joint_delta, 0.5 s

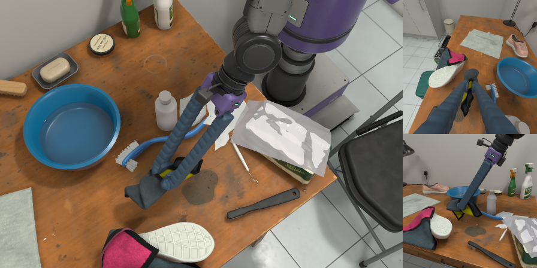R joints -26 37 121 63 -15 140, 765 256 128, 52 0 -85, 0 -100 0, 10. Torso joints 195. Camera 950 594 1153, -28 -33 -90, -81 59 3

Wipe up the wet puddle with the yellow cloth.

R475512542349511626495
